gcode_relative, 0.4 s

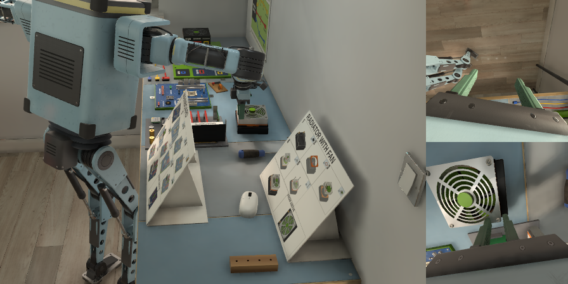R 408 -391 78, 0 0 -100, -75 -66 0, 26. L 241 419 263, 0 1 -100, 91 41 1, 82. Base. Camera -1086 -1296 1021, 70 49 -53, 58 -81 2

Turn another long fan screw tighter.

T1 G91 G1 X-2.2 Y0.2 Z-2.0 A0.0 B0.0 C-2.0 S0.0
